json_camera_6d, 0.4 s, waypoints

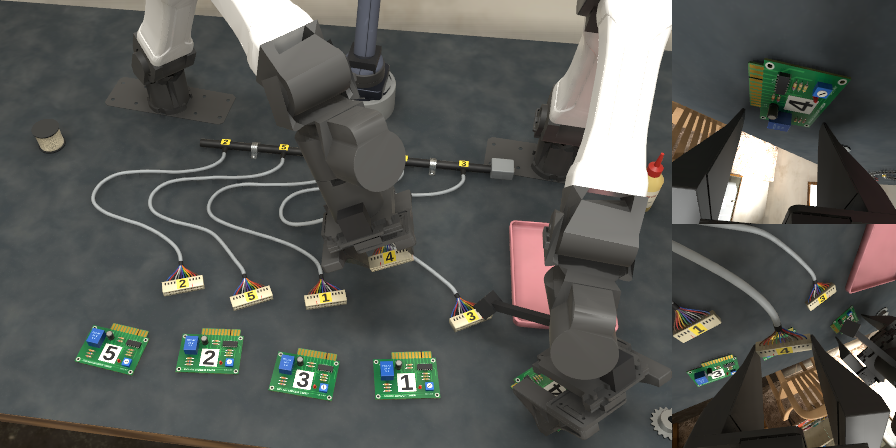R 61 32 856, 38 79 47, 92 -31 -24, 51. L 261 207 820, 27 87 41, 84 -42 34, 75. Camera 789, -1 -62 -79
{"right": {"position": [0.061, 0.032, 0.856], "rotation": [0.042, -0.527, 0.849, 0.922, -0.307, -0.236], "gripper": 0.051}, "left": {"position": [0.261, 0.207, 0.820], "rotation": [-0.466, -0.256, 0.847, 0.843, -0.420, 0.337], "gripper": 0.075}}

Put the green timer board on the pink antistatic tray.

{"right": {"position": [0.061, 0.032, 0.856], "rotation": [0.042, -0.527, 0.849, 0.922, -0.307, -0.236], "gripper": 0.047}, "left": {"position": [0.264, 0.207, 0.821], "rotation": [-0.460, -0.248, 0.852, 0.841, -0.429, 0.329], "gripper": 0.045}}
